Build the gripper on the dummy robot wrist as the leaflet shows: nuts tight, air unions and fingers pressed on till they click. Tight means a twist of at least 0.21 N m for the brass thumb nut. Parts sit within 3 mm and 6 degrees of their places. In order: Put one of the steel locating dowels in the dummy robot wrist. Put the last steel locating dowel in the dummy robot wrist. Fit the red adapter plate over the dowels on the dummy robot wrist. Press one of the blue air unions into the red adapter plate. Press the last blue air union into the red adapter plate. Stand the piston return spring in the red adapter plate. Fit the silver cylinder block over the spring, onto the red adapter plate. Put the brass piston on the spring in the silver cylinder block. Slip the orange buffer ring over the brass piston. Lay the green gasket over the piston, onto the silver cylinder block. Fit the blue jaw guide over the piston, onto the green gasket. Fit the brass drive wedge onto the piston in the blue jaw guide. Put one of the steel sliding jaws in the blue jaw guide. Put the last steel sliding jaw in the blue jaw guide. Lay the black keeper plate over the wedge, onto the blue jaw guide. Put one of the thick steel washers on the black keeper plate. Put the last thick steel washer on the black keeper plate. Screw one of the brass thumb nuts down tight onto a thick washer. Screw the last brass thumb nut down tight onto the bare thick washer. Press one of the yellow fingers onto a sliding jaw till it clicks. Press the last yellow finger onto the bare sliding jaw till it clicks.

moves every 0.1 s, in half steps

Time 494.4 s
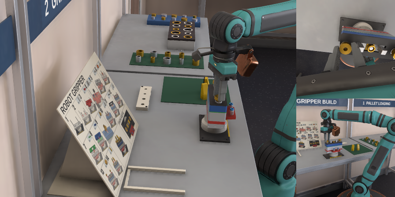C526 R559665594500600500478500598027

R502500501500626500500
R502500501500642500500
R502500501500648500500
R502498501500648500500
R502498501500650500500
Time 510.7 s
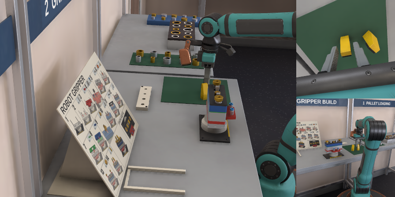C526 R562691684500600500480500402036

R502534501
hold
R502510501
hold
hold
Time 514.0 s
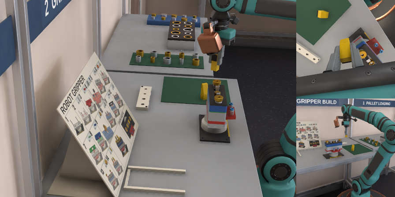C526 R561654641500600500584500446021

R501490405497448501500
R501494405497448501500
R500498407498450499500
R500506411498452499500
R500510422498458499500
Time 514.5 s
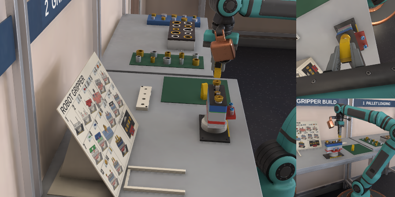C526 R561653623500600500598500478021

R500514439498466499500
R500514459498478499500
R500510478498488499500
hold
hold
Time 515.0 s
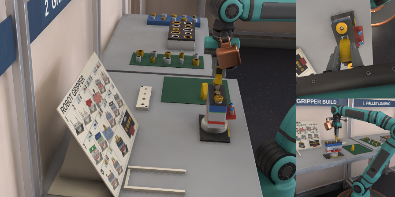C526 R561655616500600499600500491021

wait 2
R501502498
R501506498499502502500
R501508498
R502510501
R502510501
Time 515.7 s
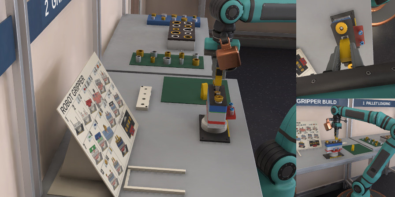C526 R561657616500600499600500490021

R502512501
R500512500
R500512500
R500512500
R502510501
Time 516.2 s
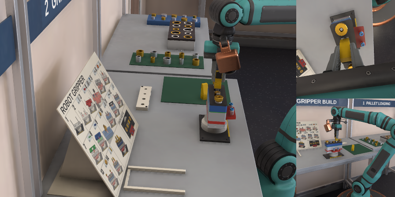C526 R561660616500600499600500490021

R503510499
R503508499
R501506498
hold
hold
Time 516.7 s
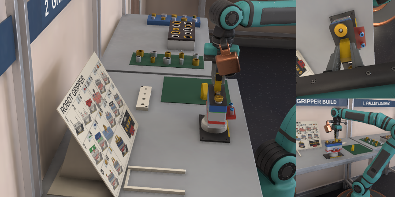C526 R561661616500600499600500490021

hold
R502504501
R502508501
R502512501
R502514501
R502518501
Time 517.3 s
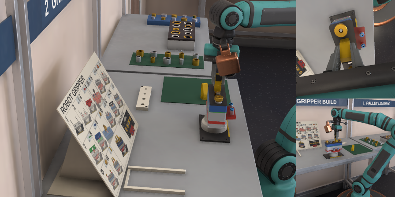C526 R561662616499600499600501490021

R500518500
hold
hold
R502512501
R502508501
R502502501
R502496501
R502494501
R502490501
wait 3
R502498501
hold
hold
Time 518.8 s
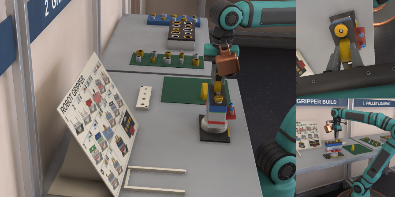C526 R561662616500600499600500490021

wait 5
R502498501500500500510
R502498501500500500509
hold
hold
hold
hold
R501488498
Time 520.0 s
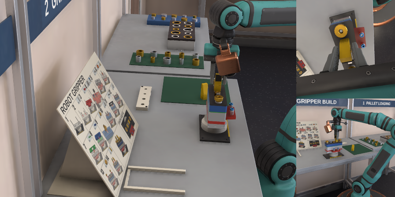C526 R561662616499600499600500490030

R500476500
R500454500
R501438503
R501432518500496500500
R499436539500492500500
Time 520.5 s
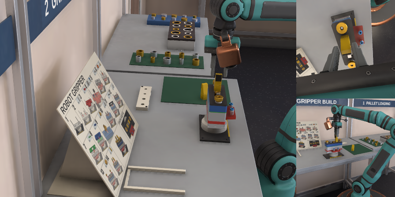C526 R561653617499600499600500491030

R497456570500486500500
R494476597502480501506
R494500617502476501500
R494514628503474499500
R493530630503472499500
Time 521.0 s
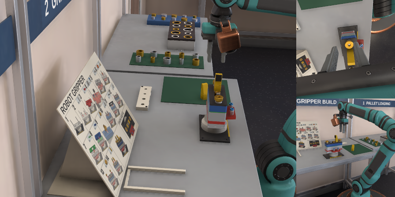C526 R560649635499600498600501504036

R493544630503472499500
R493560625504470500500
R494574619504470500500
R495590606504470500500
R494604593504472502500
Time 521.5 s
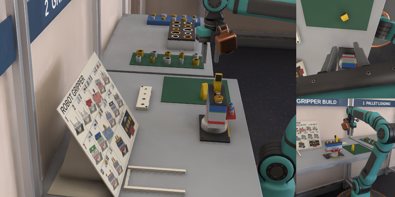C526 R559660659500600499597500524036

R496608572504472502500
R498606551502476501500
R500588530503480499500
R502566516503486499500
R501540507
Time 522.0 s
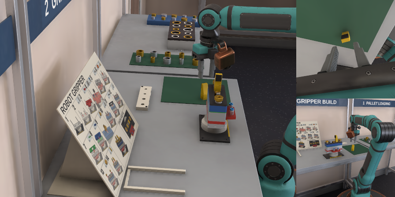C526 R558680669500600500592500539036

R503520503502496501500
R502508501
hold
hold
R500506500
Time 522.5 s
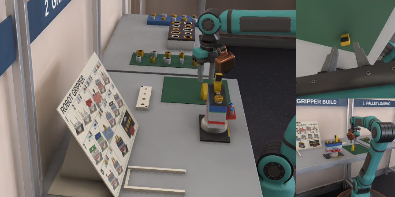C526 R558682669500600500591500541036

R500516500500498500500
R500530500
R502540501
R502546501
R502546501
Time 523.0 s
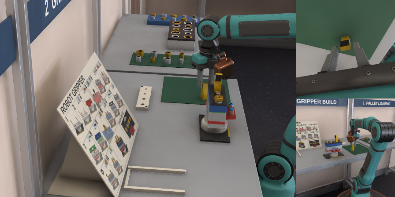C526 R558689669500600500591500542036

R502540501
R502534501
R502522501
hold
hold
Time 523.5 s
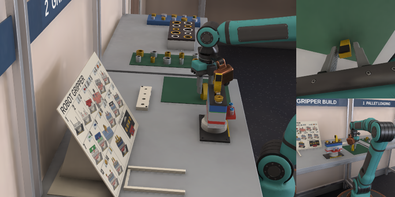C526 R558695669500600500591500542036

hold
R500498500500500500464
hold
hold
hold
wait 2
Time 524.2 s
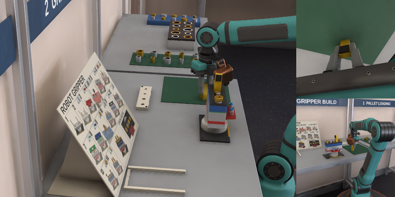C526 R558695669500600500591500542021

R502484501
R500468500500502500500
R502436496500508500500
R500410489500512500500
R503382477500518500500
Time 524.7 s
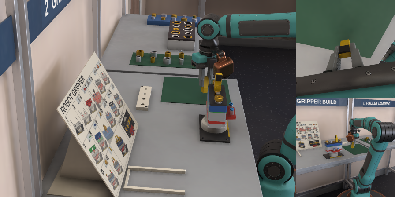C526 R558685668500600501593500538021

R502366464500520500500
R505360448500522500500
R504362432500522500500
R506372418500522500500
R506382403498522499500
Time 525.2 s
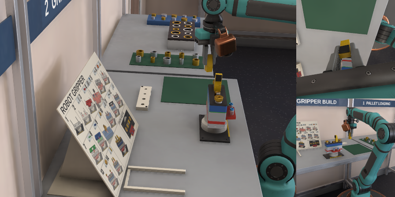C526 R558658656500600502597499523021

R505394389497522501500
R505406379497522501500
R506424372497522501500
R507440369498522499500
R507458369498522499500
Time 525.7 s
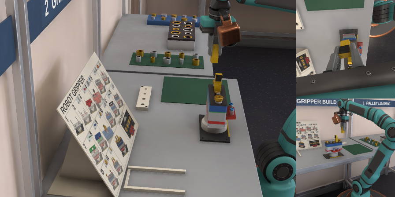C526 R559642632500600502600500508021

R506470366498520499500
R507490364496520500500
R505510359496520500500
R505542379496518500500
R505574415498514499500
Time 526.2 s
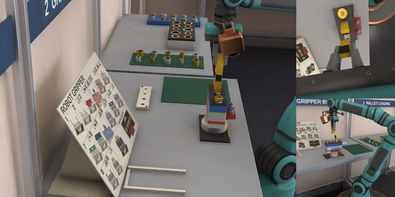C526 R559643607500600501600500494021

R503588456
R502578484
R502554496
hold
hold
